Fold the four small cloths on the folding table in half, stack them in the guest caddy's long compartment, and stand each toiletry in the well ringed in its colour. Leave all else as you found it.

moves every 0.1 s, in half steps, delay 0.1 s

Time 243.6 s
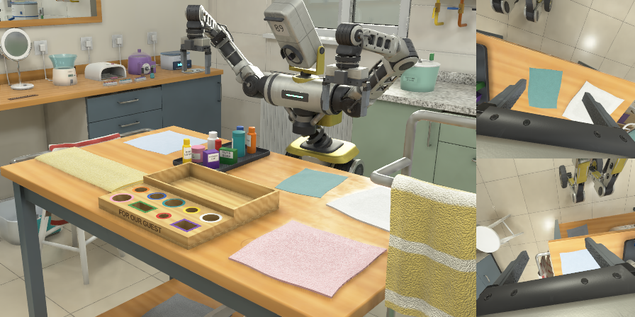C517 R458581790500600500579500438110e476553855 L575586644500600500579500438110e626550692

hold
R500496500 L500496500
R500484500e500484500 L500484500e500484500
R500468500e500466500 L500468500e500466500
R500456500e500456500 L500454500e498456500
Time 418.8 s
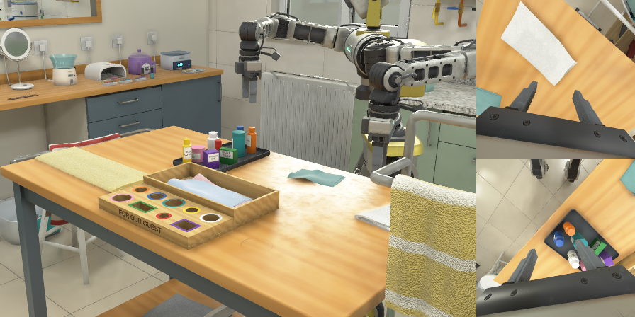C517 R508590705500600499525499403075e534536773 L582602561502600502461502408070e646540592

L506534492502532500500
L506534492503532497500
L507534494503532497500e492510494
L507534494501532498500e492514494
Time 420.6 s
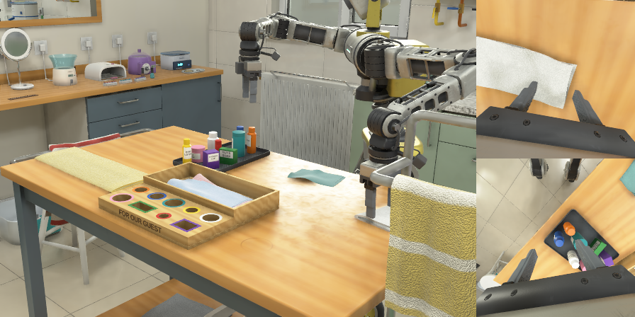C517 R508590705500600499525499403075e534536773 L585627559506600504423508437070e641545588

L500524500e500514498
L500516500e498504499
L500510500
L500506500
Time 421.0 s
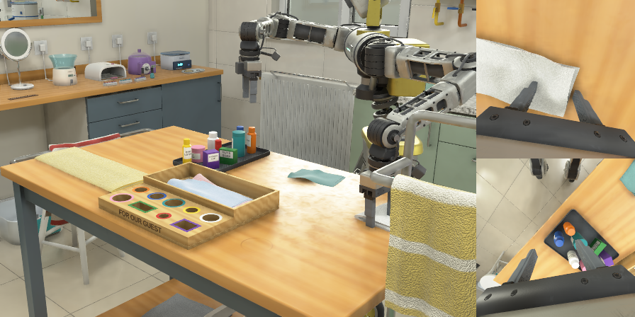C517 R508590705500600499525499403075e534536773 L585632559506600504423508437070e640547587

hold
hold
hold
L502504501500500502494
L503504503500500500488
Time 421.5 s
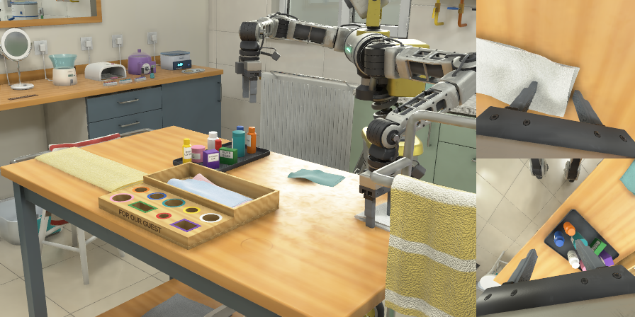C517 R508590705500600499525499403075e534536773 L585632559507600505423508437069e639547587

L503504503500500500500
L503506503500500500492
L505504505502500500500
L505504505502500500494
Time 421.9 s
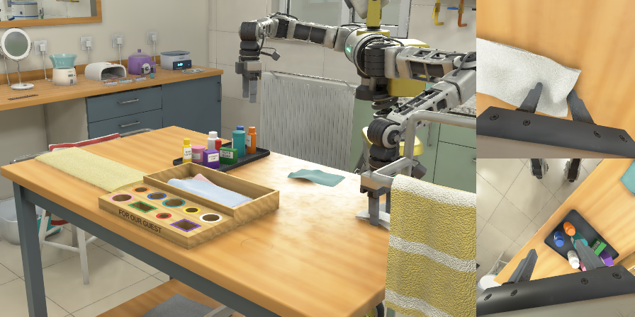C517 R508590705500600499525499403075e534536773 L586632560508600505423509437050e640547587

L507506504
L507506504501500498494
L508506506
L507506504501500498494
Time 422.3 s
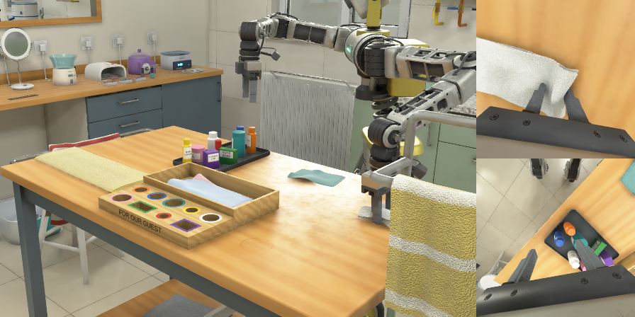C517 R508590705500600499525499403075e534536773 L587632561509599507423511437038e640547587

L508504506503500497500
L507506504503500497494
L507506504503500495500
L507506504505500495493
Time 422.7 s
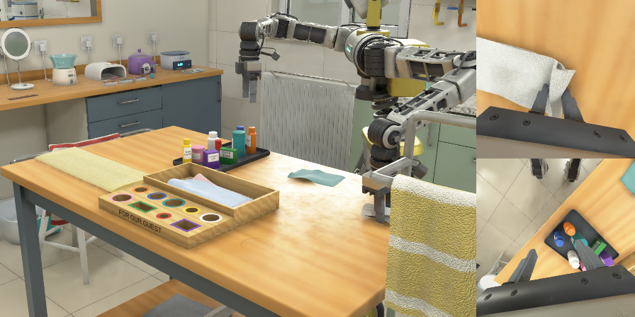C517 R508590705500600499525499403075e534536773 L588632561511599509423514437027e640546587

L508504506505500495500
L507506504503500495490
L510504506501500498490
L510504506502500500491
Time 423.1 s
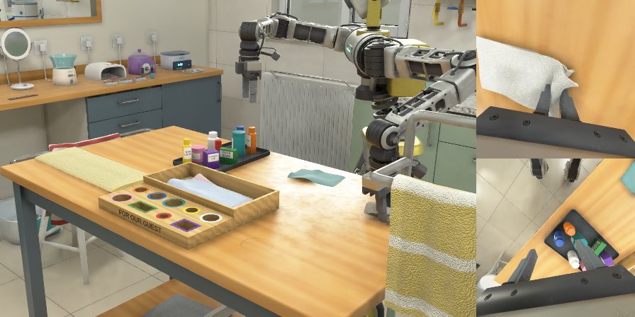C517 R508590705500600499525499403075e534536773 L589632562515598511424519438018e638546586

L507504504502500500491
L505504503500500500491
L502504501
hold
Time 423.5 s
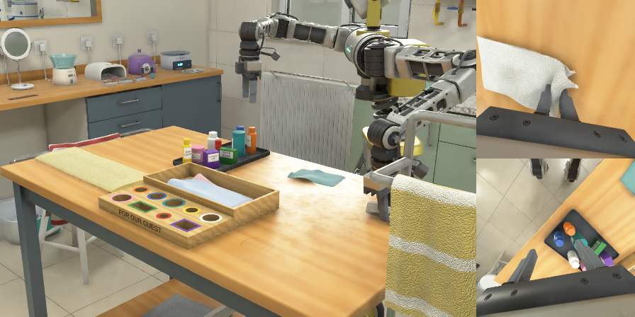C517 R508590705500600499525499403075e534536773 L590631563515598512424519438017e639546587

hold
L502486501498500500500
L504468501497500503500
L504456501497500505500
L500452502497500505500e523492517
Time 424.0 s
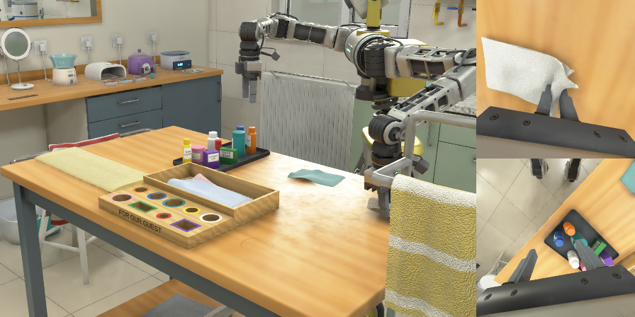C517 R508590705500600499525499403075e534536773 L591628563514599510424517437016e641544588

L496450501495500505500e520494516
L494446499495500505500e518492514
L489446498497500505500
L485448497497500505500
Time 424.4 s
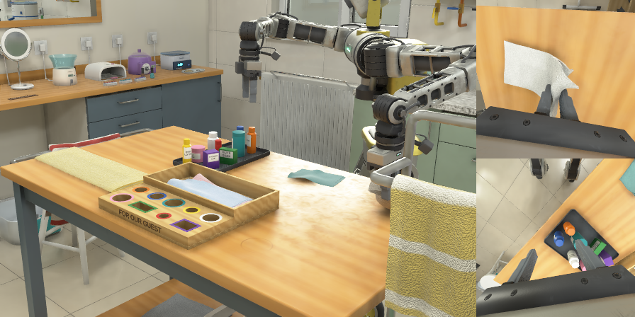C517 R508590705500600499525499403075e534536773 L590617563510599507423512437016e646542592

L483448496497500505500
L481448496497500505500
L478448495495500505500
L477450497495500505500
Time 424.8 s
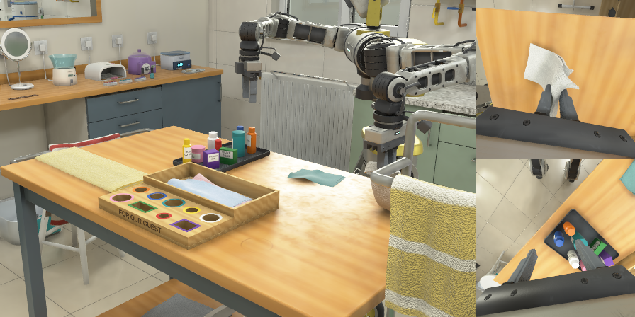C517 R508590705500600499525499403075e534536773 L586605562506600505423507437016e647540593

L477454497495500505500
L477456497
L479460497497500505500e492504494
L481466496495500505500
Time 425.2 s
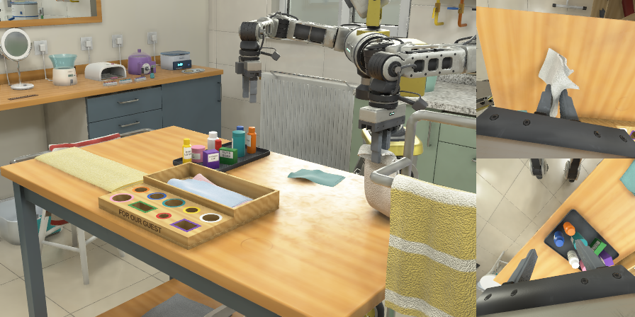C517 R508590705500600499525499403075e534536773 L581594562502600501423503436016e645538592

L489478498
hold
hold
hold
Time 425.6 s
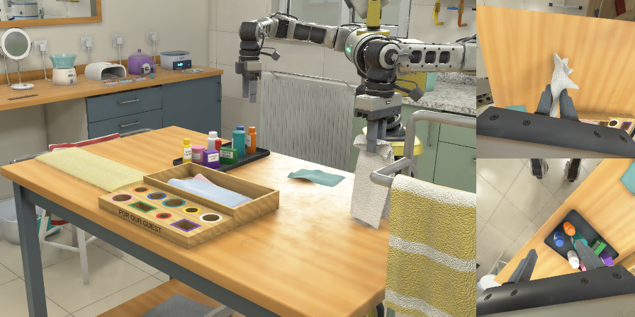C517 R508590705500600499525499403075e534536773 L578589562500600499423500437016e644538591

hold
hold
hold
hold
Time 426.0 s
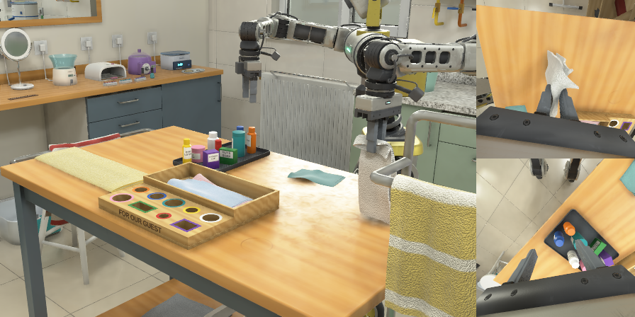C517 R508590705500600499525499403075e534536773 L579589562500600499423500436016e644538591

hold
hold
hold
hold
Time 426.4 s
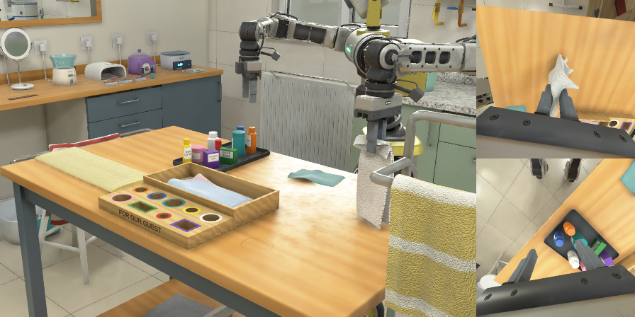C517 R508590705500600499525499403075e534536773 L579589562500600499423500436016e644538591

hold
hold
hold
hold
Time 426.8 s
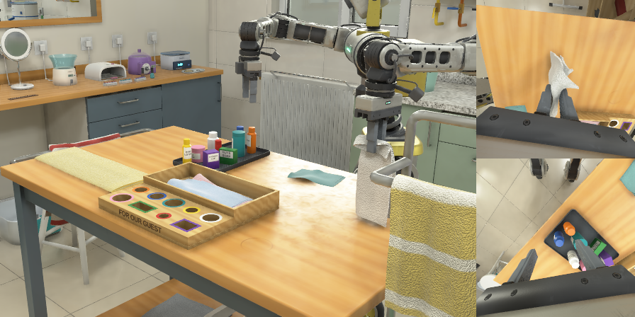C517 R508590705500600499525499403075e534536773 L579589562500600499423500436016e644538591

hold
hold
hold
hold
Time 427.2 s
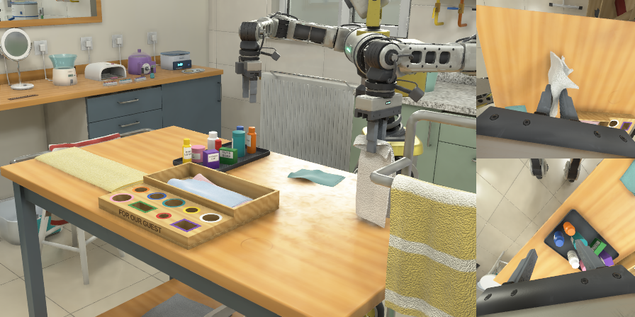C517 R508590705500600499525499403075e534536773 L579589562500600499423500436016e644538591

hold
hold
hold
hold
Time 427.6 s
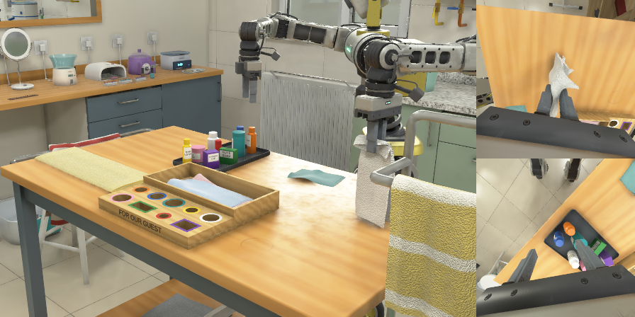C517 R508590705500600499525499403075e534536773 L579589562500600499423500436016e644538591

hold
hold
hold
hold
